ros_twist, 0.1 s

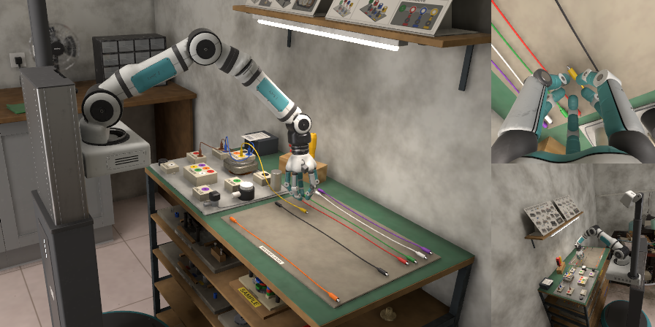R 649 -271 69, 1 -18 -98, -9 98 -19, 28, tips 0 -22 147, 20 -7 147, 13 18 147, -13 18 147, -21 -7 147. Base. Camera -353 -1459 817, 50 78 -38, 85 -53 2

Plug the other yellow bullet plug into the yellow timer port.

twist: {linear: {x: -0.005, y: -0.006, z: -0.101}, angular: {x: 0.00, y: 0.00, z: 0.00}}
gripper: {position: 0.028}
thumb: {thumb_x: 0.000, thumb_y: 0.000, thumb_z: 0.000}
index: {index_x: 0.000, index_y: 0.000, index_z: 0.000}
middle: {middle_x: 0.000, middle_y: 0.000, middle_z: 0.000}
ring: {ring_x: 0.000, ring_y: 0.000, ring_z: 0.000}
little: {little_x: 0.000, little_y: 0.000, little_z: 0.000}
cmd_vel: {linear: {x: 0.000, y: 0.000}, angular: {z: 0.00}}
